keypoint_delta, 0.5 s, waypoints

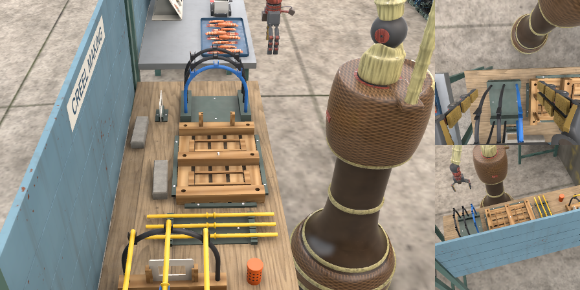R 244 975 1974, 0 100 0, 4 0 -100, 132. Base. Camera 1324, 1 61 79, 100 -1 0

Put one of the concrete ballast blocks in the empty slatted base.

R498502502 B553478500
